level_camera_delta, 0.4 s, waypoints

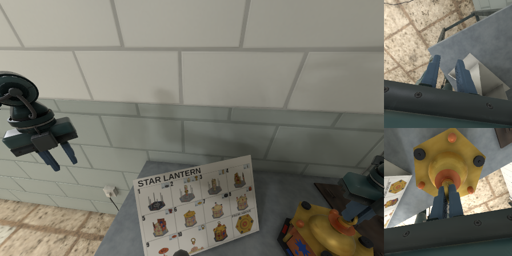R 414 376 171, -1 100 0, 89 0 -46, 6. L -361 282 268, -1 100 0, 74 0 68, 28. Base. Camera 618, 0 53 85, 100 0 0

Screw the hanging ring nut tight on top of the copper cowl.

R500500500500500500516 L500500500500500500500 B500500500
